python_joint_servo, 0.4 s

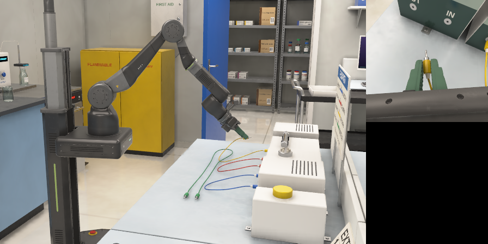R joints -7 55 79 96 2 70, 719 94 82, 71 12 -69, 31 -94 16, 12. Torso joints 481. Base. Camera 637 -1873 598, -10 97 -22, 99 11 1
arm.servo_j([-0.120, 0.958, 1.379, 1.667, 0.034, 1.224])
arm.gripper.move(0.012)
torso.move(0.481)
base.move(0.000, 0.000, 0.000)

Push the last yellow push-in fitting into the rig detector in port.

arm.servo_j([-0.184, 1.045, 1.225, 1.799, -0.261, 1.324])
arm.gripper.move(0.000)
